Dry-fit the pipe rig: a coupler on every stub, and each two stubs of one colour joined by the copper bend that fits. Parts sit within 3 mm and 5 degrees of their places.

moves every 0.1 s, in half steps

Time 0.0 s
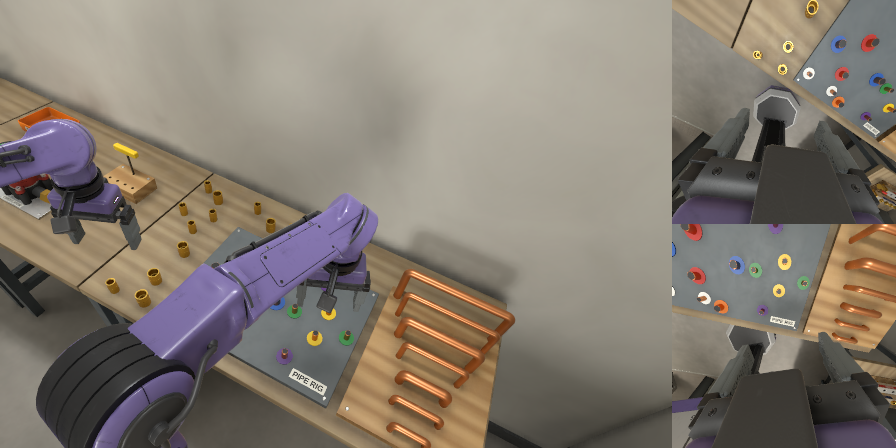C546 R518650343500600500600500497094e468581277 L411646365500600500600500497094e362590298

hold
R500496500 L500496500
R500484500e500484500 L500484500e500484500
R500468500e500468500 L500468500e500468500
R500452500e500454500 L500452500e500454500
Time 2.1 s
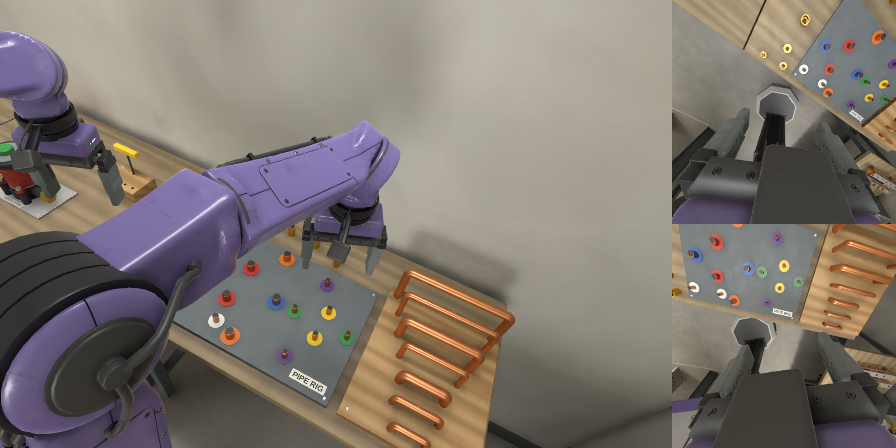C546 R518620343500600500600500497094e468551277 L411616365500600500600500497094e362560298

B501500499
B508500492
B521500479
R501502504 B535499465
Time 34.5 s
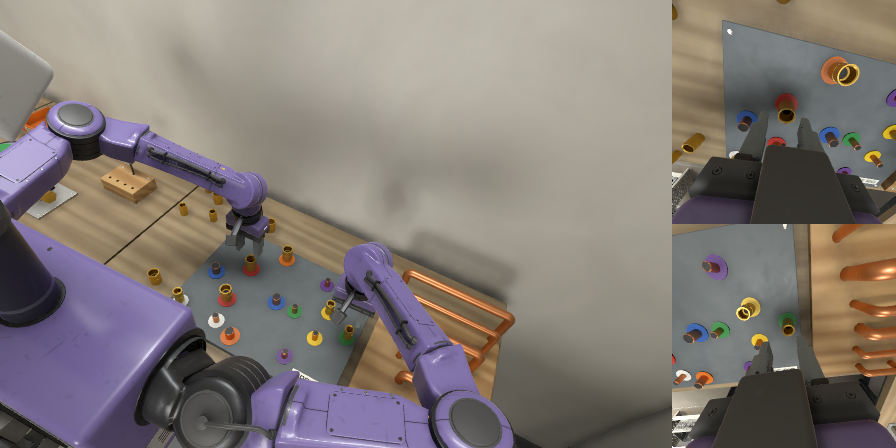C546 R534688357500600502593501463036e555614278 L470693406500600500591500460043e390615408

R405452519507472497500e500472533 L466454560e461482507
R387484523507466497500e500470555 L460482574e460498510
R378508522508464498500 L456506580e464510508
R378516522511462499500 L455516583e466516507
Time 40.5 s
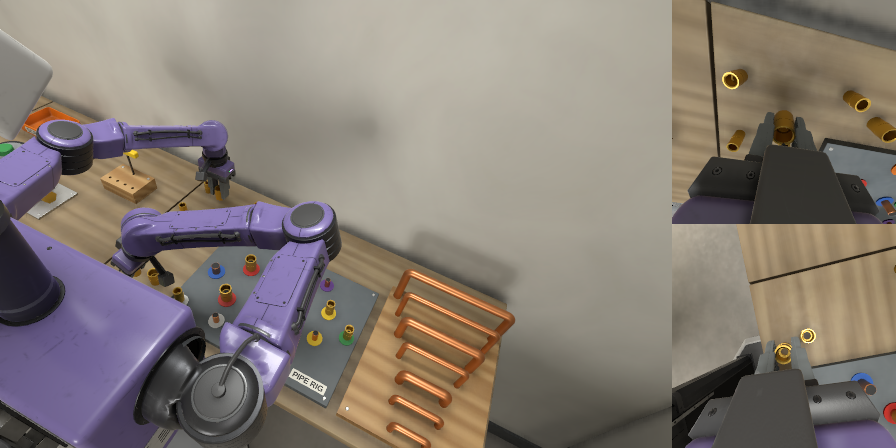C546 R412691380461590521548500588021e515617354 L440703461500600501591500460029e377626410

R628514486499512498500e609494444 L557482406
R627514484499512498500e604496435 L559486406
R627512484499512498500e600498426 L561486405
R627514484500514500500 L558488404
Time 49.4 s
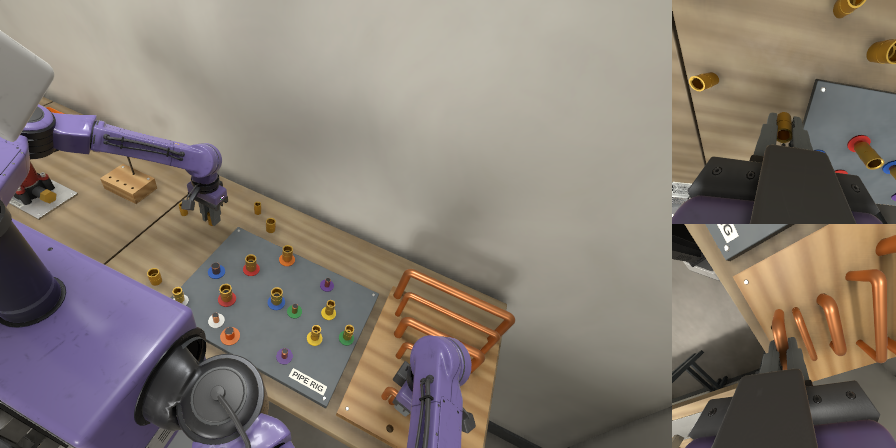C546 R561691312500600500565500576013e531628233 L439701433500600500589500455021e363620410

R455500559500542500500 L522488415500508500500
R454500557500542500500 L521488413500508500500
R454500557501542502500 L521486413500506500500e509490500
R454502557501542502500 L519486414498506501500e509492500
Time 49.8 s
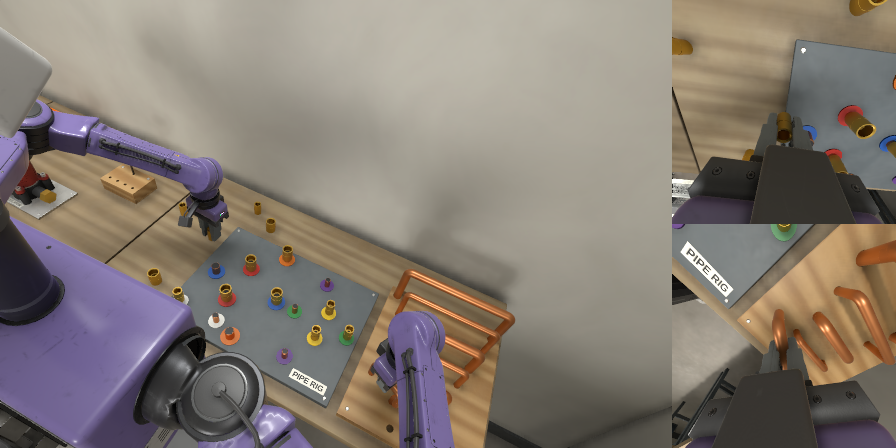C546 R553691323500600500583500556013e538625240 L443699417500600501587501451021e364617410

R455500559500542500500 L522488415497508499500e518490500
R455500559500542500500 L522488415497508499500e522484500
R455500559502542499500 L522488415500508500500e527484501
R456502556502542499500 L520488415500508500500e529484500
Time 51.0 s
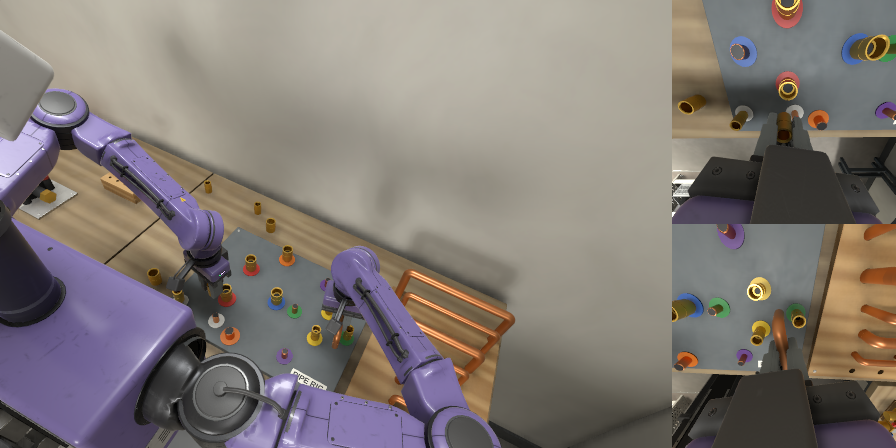C546 R529692355500600500598500478013e555623276 L454693370500600500580500439021e384610408

R456500556502540499500 L515532438498506501500e553518490
R461500549501536502500 L508544461e539526493
R470500539501528502500 L505540482e522526496
R482500522500516500500 L500526496
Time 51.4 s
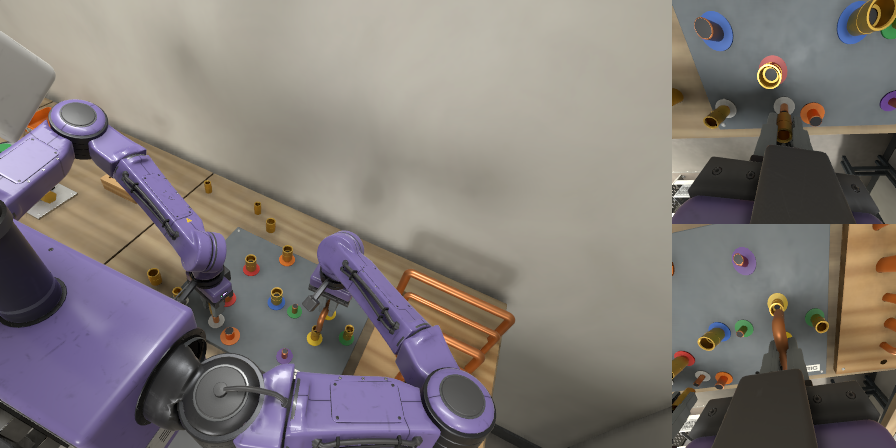C546 R522692364500600500591500458013e556622288 L456701363499600500578500438021e392613407

L499512498
hold
hold
hold
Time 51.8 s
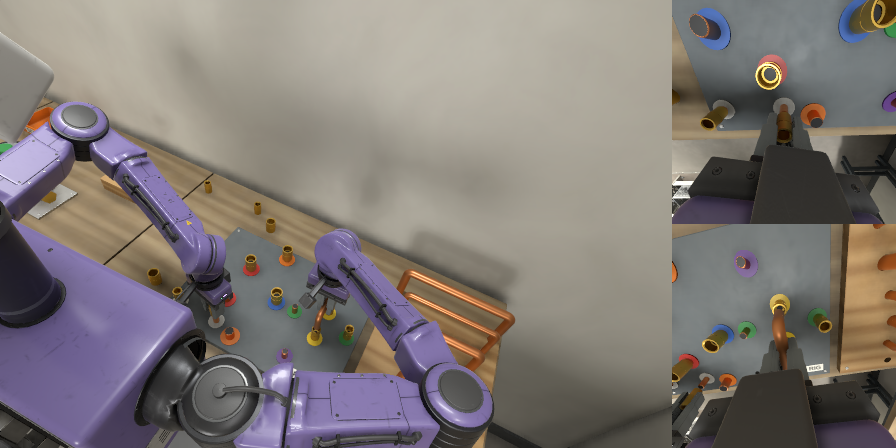C546 R521692364500600500590500457013e556622290 L456702363500600500578500438021e392615407

R501508502 L500506500
R501516502500502500500 L498514501
R500524500 L498524501
R500528500 L500530500
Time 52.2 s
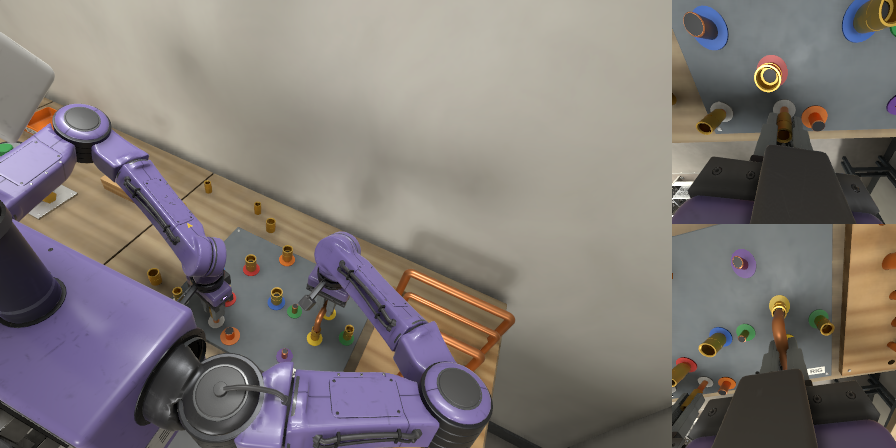C546 R522695364500600500590500456013e556623290 L456705363500600500578500438021e392616407

R500532500 L500532500e506526499
R500530500 L500530500
R500520500 L500520500
L500510500
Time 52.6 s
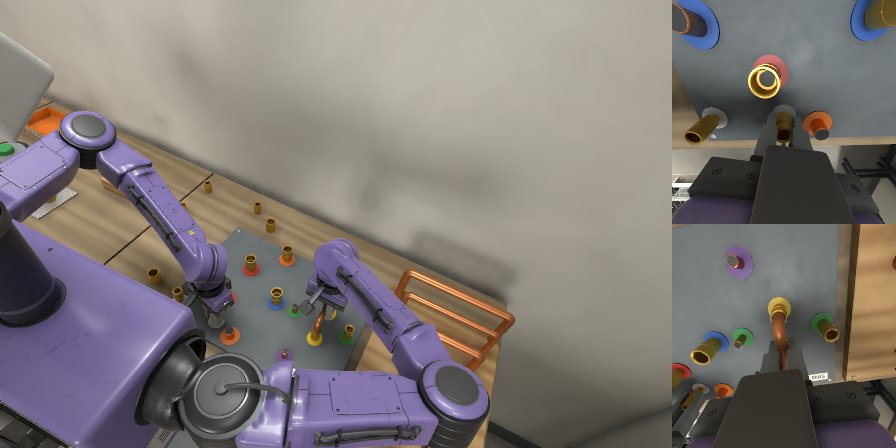C546 R522699365500600500590500457013e556624291 L456709363500600500578500438021e393620407

hold
L500504500500500500500
hold
hold
R500506500500500500518 L500504500500500500515
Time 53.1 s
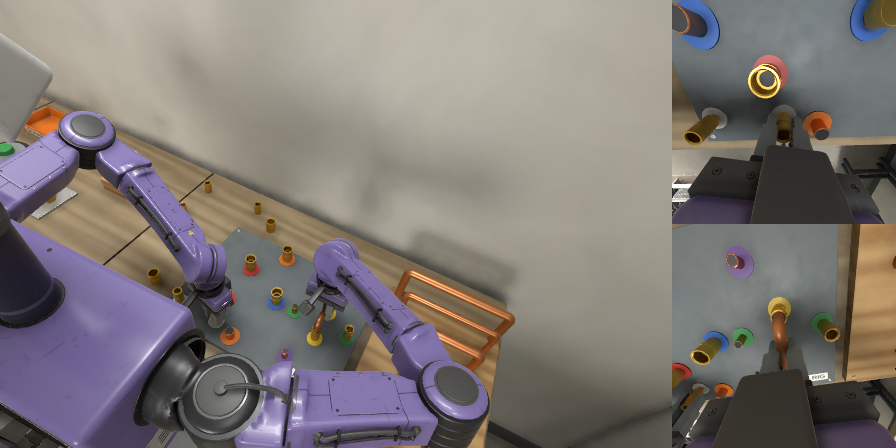C546 R522699365500600500590500456015e556624291 L456709363500600500578500438021e393620407

hold
hold
hold
R499492498 L498494501
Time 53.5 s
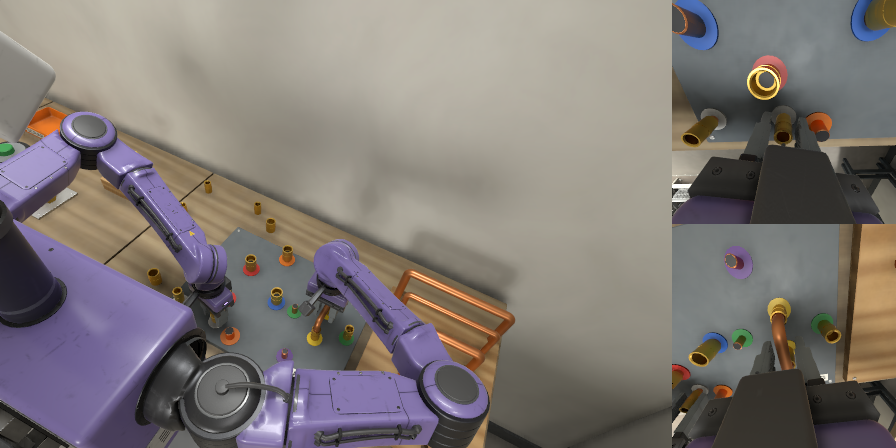C546 R522700365500600500590500456031e556624291 L456710363500600500578500438036e393620407

R499466498 L498474501
R502438499500498500500 L499450503
R513418490501490502500 L498424505e481452502
R525420477500478500500 L493410512500498500500e467450505
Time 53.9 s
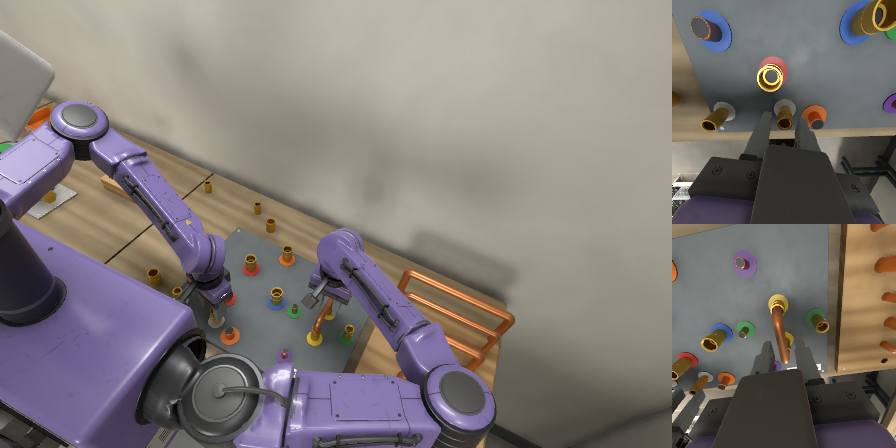C546 R524687363500600500592500462031e556620286 L455697364500600500578500438036e390612407

R537450462500468500500 L483416535500496500500
R545486454500460500500 L470434558
R550510452500458500500 L461466581500494500500
R553516453500456500500 L455492592500492500500e418506508
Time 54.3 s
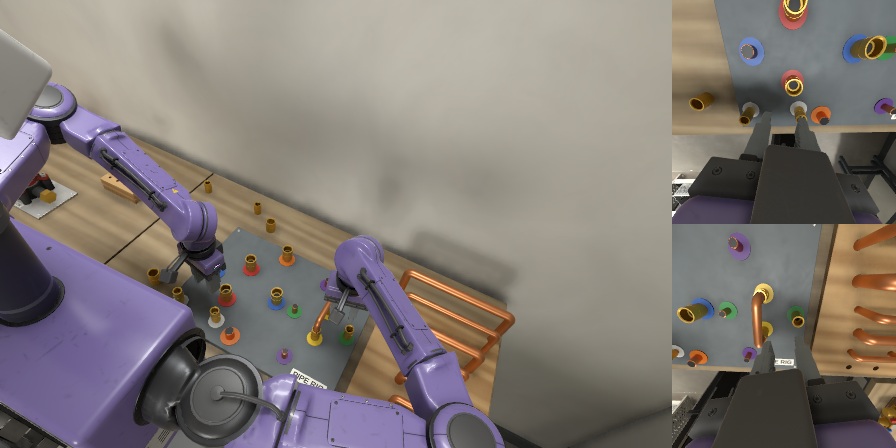C546 R531686355500600501599500484031e555621277 L450689375501600500580499440036e380607409

R553516453497456499500 L452512596501492502500e418518508
R550516452497456499500 L452518596501492502500e420522505
R552516451499456498500 L452518596501492502500e427516499
R552518451500456500500 L452518596501492502500e432520497
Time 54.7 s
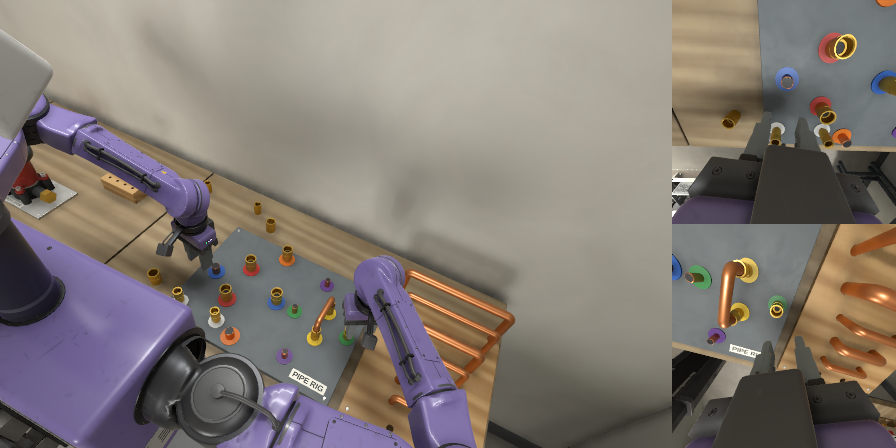C546 R541689347500600500599500512031e553623265 L442692393500600500583500444036e365611409

R552516451500456500500 L452518596500492500500
R552516451500456500500 L454520595500492500500
R552516451499456498500 L452520596500492500500
R552516451499456498500 L452518596501492502500e458516491
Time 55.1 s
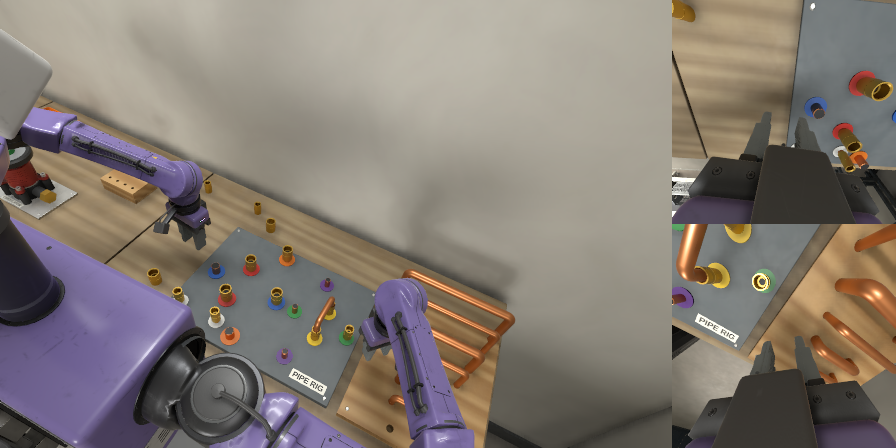C546 R550692337500600500592500539031e548624255 L433695410500600499586499448036e354614408

R552516451500456500500e479502459 L452518596501492502500e465518492
R552516451500456500500 L454518595501492502500e472520493
R552516451500456500500 L454518595502492499500
R552516451499456498500 L454518595502492499500
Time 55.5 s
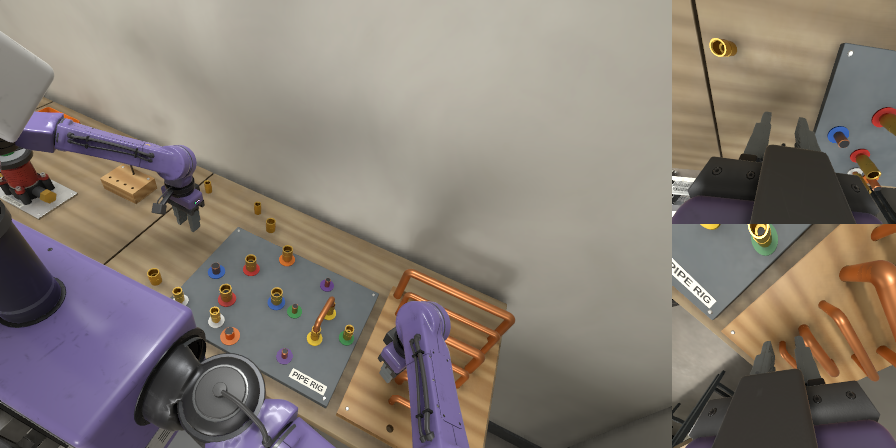C546 R560695328500600500578500563031e544625248 L425699428500600500588500453036e348617407

R552516451499456498500 L452518596502492499500
R550518452500456500500 L452518596500492500500
R550518452500456500500 L454518595500492500500e498518501
R551516454500458500500 L457518591501492502500e506520504
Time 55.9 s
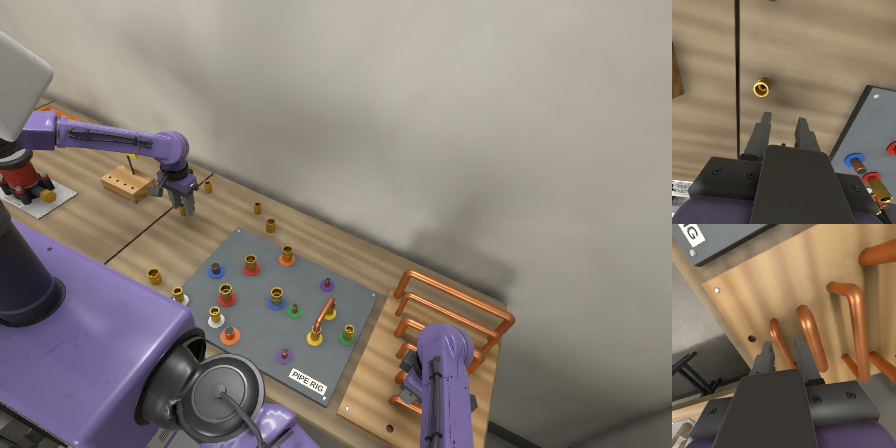C546 R569698320500600500557500582031e541626243 L416702445500600499590499457036e347619406

R545512459499464498500 L463516575
R535510466499472498500 L472512558503496501500
R519506480500482500500 L483506535
R509504491500492500500 L493502514502498499500
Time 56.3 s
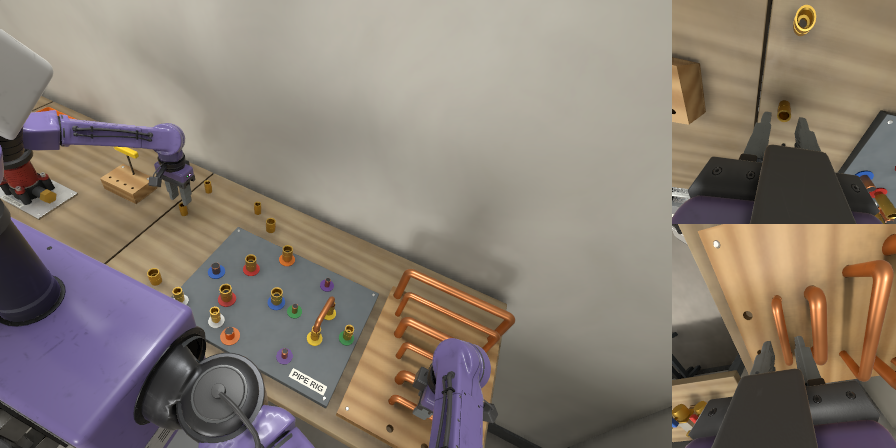C546 R575700314500600500543500590031e539626241 L411704455500600500592500460036e348622407

L499500503
hold
hold
R498522501
R497544499
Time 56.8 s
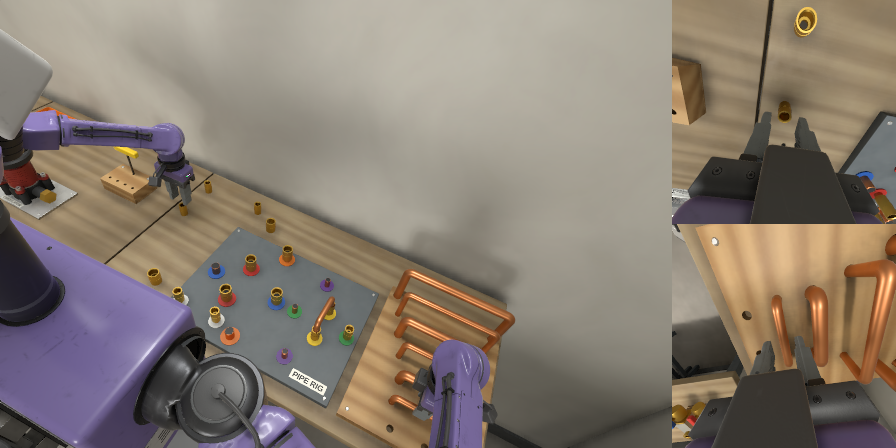C546 R575702314500600500543500590031e539626241 L411704455500600500592500460036e348622407

R497558499
R500554500
R500536500
hold
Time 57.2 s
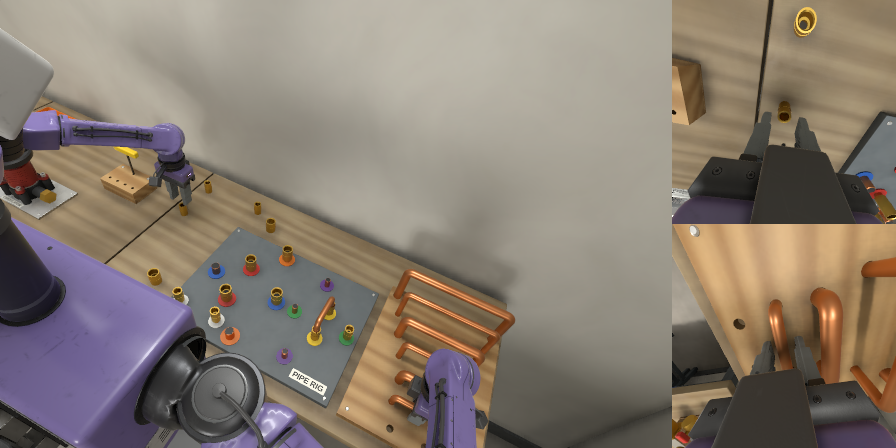C546 R575711314500600500543500590031e541627243 L411704455500600500592500460036e348622407

hold
R497498499500500500469
hold
R500500500
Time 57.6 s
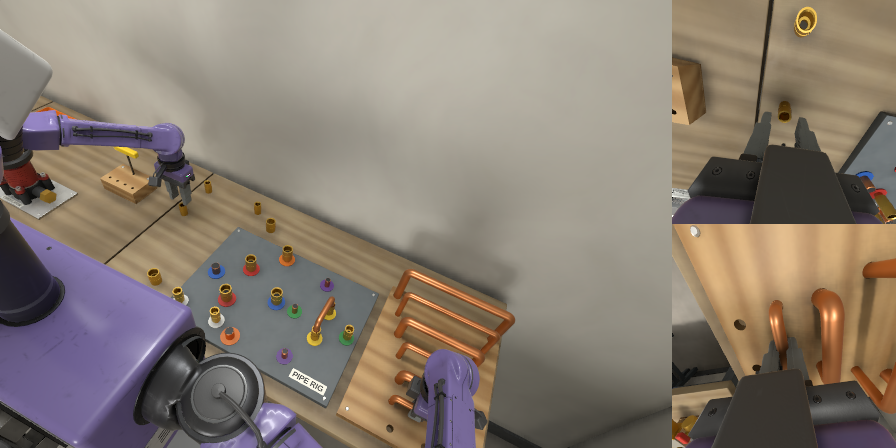C546 R575711314500600500543500590013e541627243 L411704455500600500592500460036e348622407

hold
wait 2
R500472500
R500442500
R500418500
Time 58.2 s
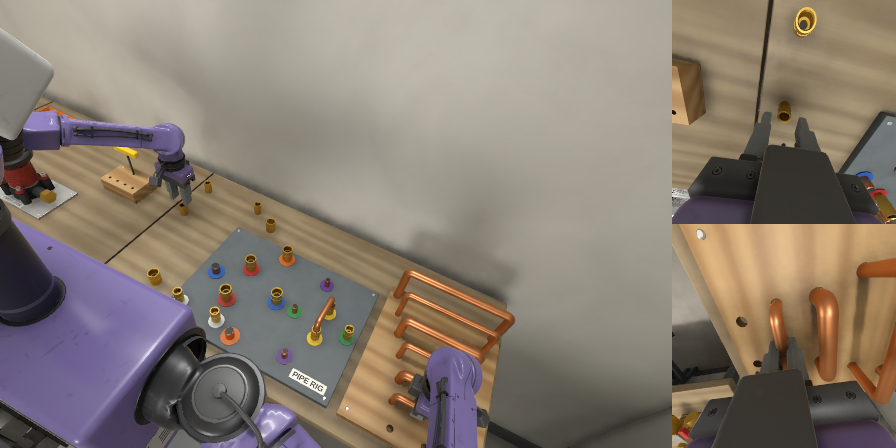C546 R575706314500600500543500590013e540626242 L411704455500600500592500460036e348622407

R498410501
R492408506
R483408515
R461420530
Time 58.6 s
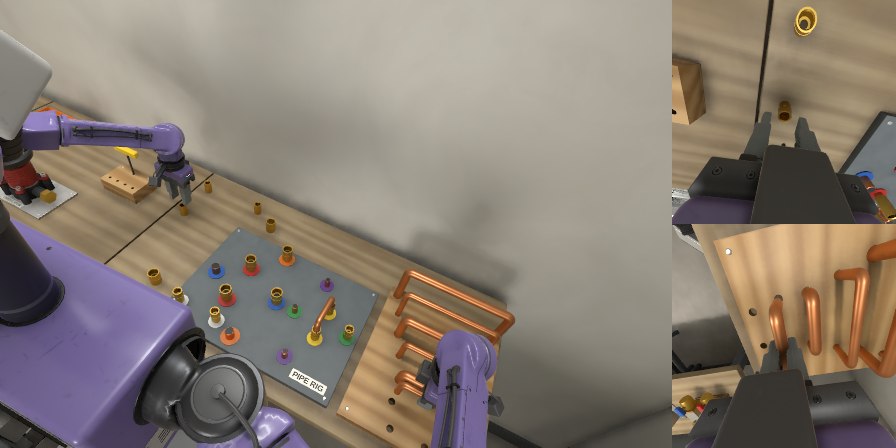C546 R574690315500600500543500590013e538626240 L411704455500600500592500460036e348622407

R440436546
R416462562
R404484572
R395500578
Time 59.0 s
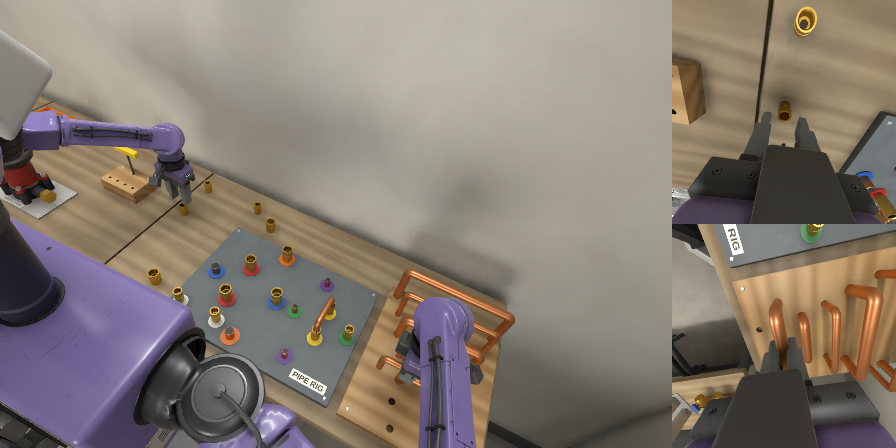C546 R560681325500600500543500590013e541624244 L411704455500600500592500460036e348622407

R396504580
R395504578
R395504576
R393504577
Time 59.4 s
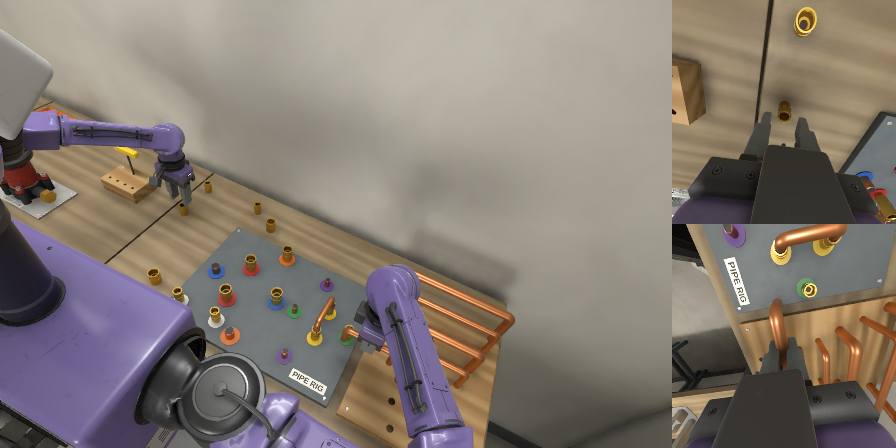C546 R541682340500600499543500590013e549623257 L411704455500600500592500460036e348622407

R392504575
R390504572
R387504565
R382504556
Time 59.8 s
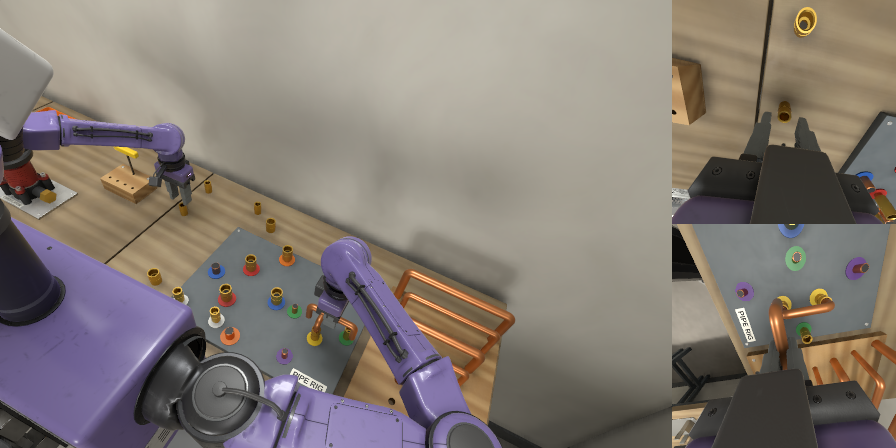C546 R521683353500600499543501590013e555621277 L411704455500600500592500460036e348622407

R378504547
R375504539e496496623
R373502531e486500624
R370504524
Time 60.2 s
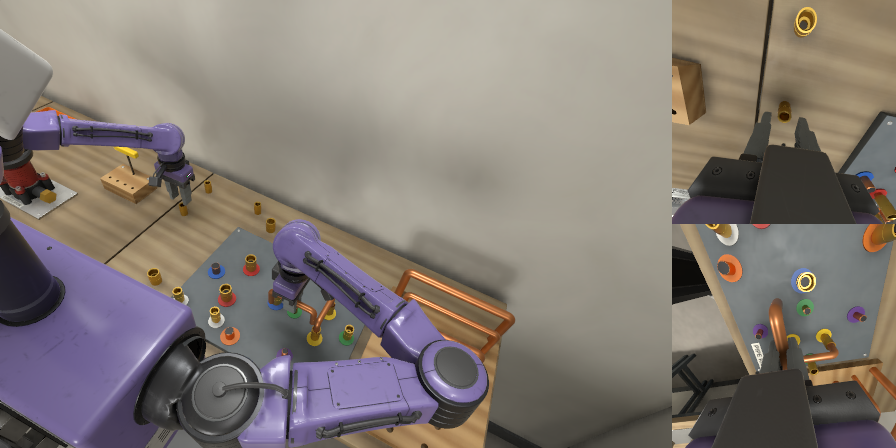C546 R499684360501600499543500590013e555620300 L411704455500600500592500460036e348622407

R371504521
R370504520
R371502521e439492624
R370502520e425496622
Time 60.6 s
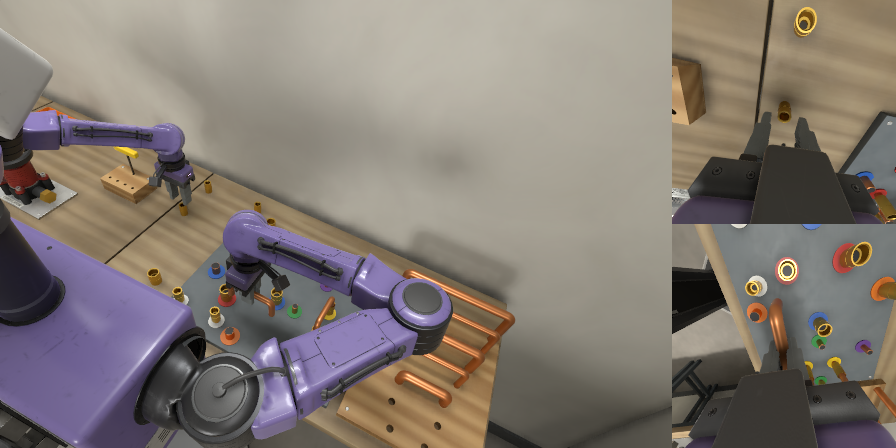C546 R475685364501600499543500590013e547618324 L411704455500600500592500460036e348622407

R371504521e416498613
R371504521e406496606
R376512519e404504592 Le498502501
R404526517e419516567
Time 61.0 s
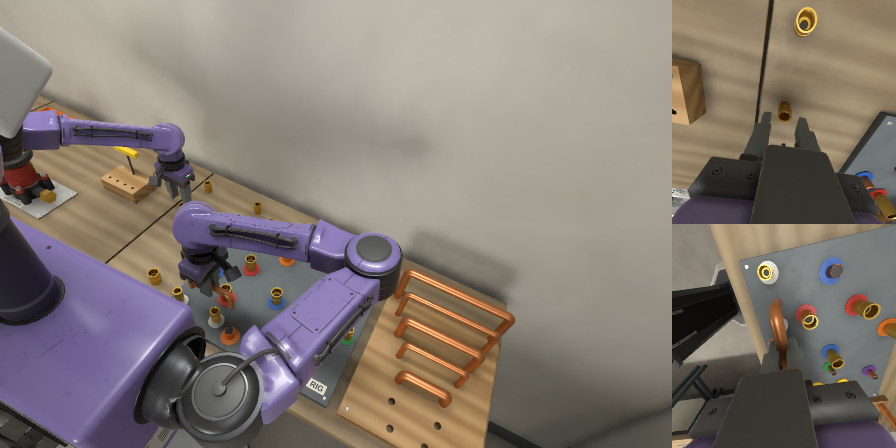C546 R451686368501600499543500590013e530617344 L411704455500600500592500460036e348621407

R438544509e448530540
R472536507
hold
hold
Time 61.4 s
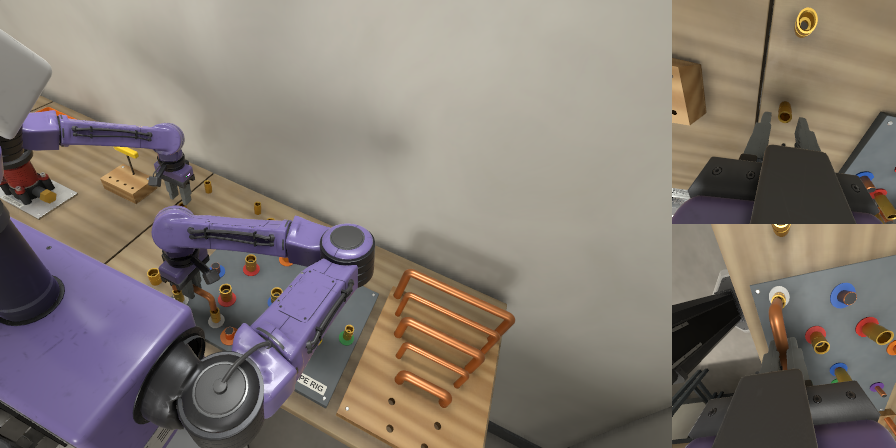C546 R443692369500600499543500590013e523621349 L411704455500600500592500460036e348622407

hold
hold
R501506502 L499516498
R501516502 L499532498
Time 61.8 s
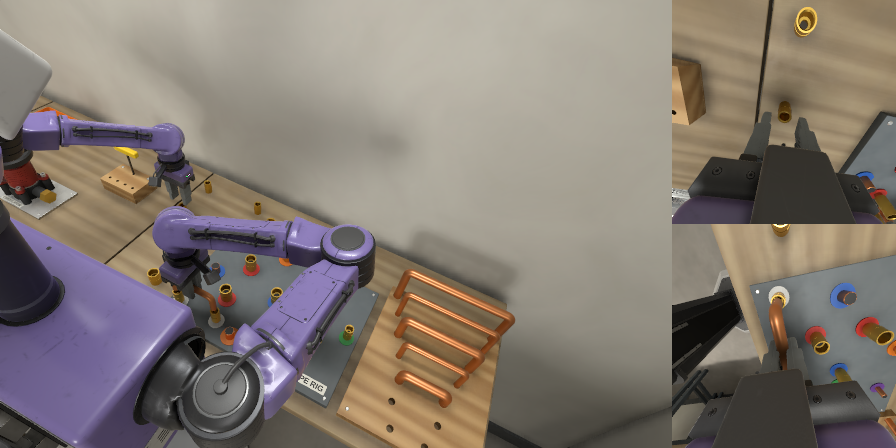C546 R443692369500600500543500590013e523622349 L411705455500600500592500460036e348622407

R503526501 L501546497
R500530500 L502546499
R500532500e500522500 L502544499
R499532498e496528500 L500538500
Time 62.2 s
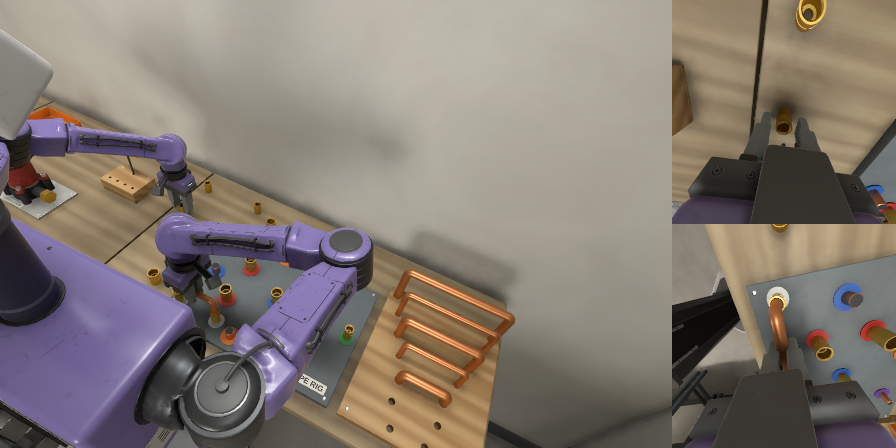C546 R443698369500600499543501590013e523626349 L411714455500600500592500460036e351626408

R500520500e497520499 L500524500
R500508500
hold
L498500501500500500464
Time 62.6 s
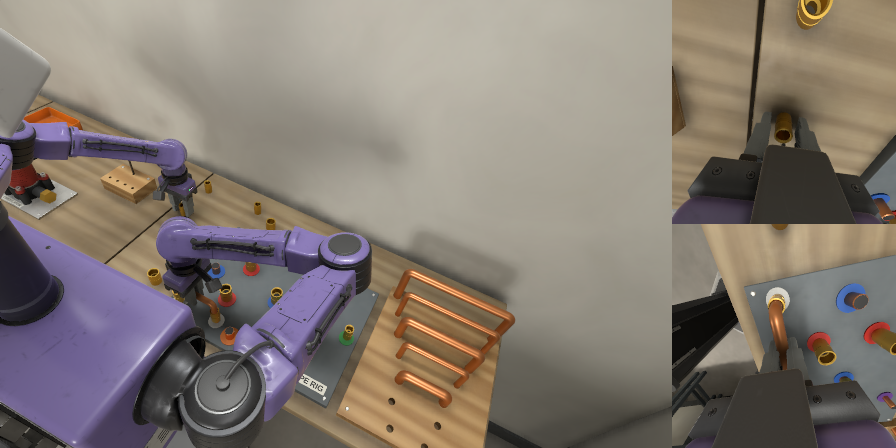C546 R443699369500600500543500590013e523627349 L411716455500600500592500460036e351626408

hold
hold
hold
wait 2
R502506499500500500518
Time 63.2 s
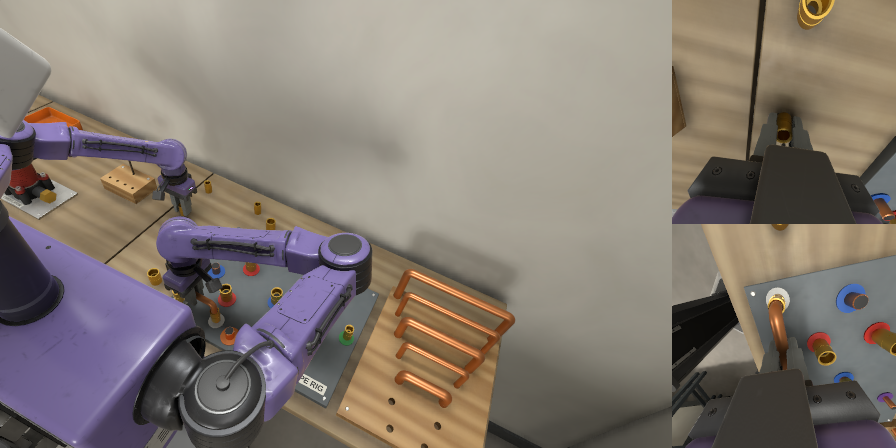C546 R443699369500600500543500590013e523627349 L411716455500600500592500460021e351626408

hold
hold
hold
R500482500 L502486499e492500497
